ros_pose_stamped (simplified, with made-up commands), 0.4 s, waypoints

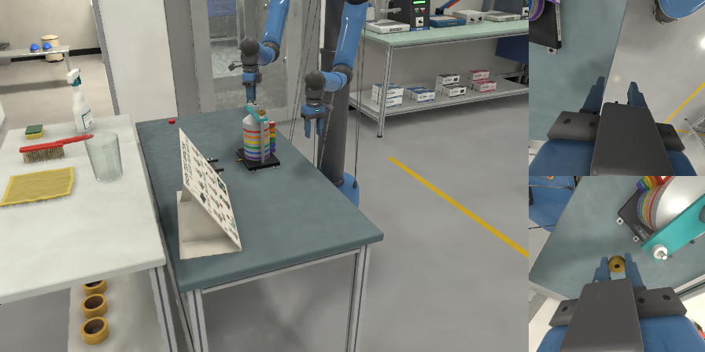R 589 27 219, 0 0 -100, 90 44 0, 28. L 540 319 121, 0 0 -100, -91 40 1, 44. Base. Camera 1893 1248 822, -66 -58 -48, -65 76 -2
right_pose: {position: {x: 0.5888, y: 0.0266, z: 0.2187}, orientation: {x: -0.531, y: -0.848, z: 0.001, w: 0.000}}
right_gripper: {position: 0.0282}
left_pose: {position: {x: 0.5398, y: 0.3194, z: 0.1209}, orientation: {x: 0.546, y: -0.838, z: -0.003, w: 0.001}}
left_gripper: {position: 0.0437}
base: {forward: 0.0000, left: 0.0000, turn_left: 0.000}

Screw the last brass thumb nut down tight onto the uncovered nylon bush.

right_pose: {position: {x: 0.6261, y: 0.0523, z: 0.2637}, orientation: {x: -0.418, y: -0.908, z: -0.001, w: 0.000}}
right_gripper: {position: 0.0216}
left_pose: {position: {x: 0.5397, y: 0.3191, z: 0.1211}, orientation: {x: 0.546, y: -0.838, z: 0.000, w: 0.003}}
base: {forward: 0.0007, left: 0.0004, turn_left: 0.000}
